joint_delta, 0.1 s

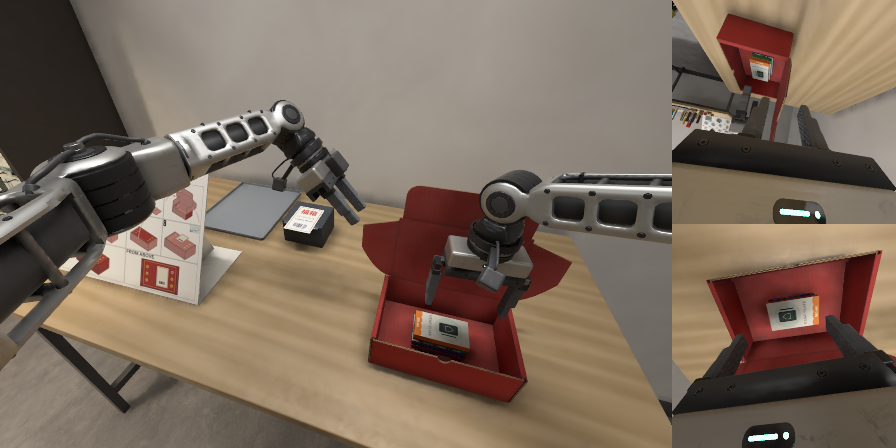R joints 99 24 -115 83 104 -70 51, 492 -110 141, -3 3 -100, -5 100 3, 110. L joints 85 27 -84 51 124 -77 -73, 587 107 232, -4 -67 -74, 100 -4 -2, 40. Torso joints 436. Base. Camera 125 23 544, 78 21 -59, 26 -97 0

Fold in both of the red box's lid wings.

R529626514612466537362495 L500500500500500501500500 B500500500
